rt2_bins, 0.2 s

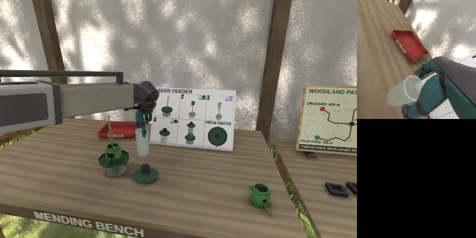R 609 -487 119, -1 0 -100, 99 15 -1, 74, tips 15 3 122, 24 92 122, 6 92 123, -8 30 75, -18 31 67. Base. Camera -261 -473 507, 91 -20 -36, -21 -98 -1

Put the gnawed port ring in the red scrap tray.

0 123 131 147 135 129 127 39 128 128 128 128 128 128 128 128 128 128 128 130 128 128 129 128 128 128
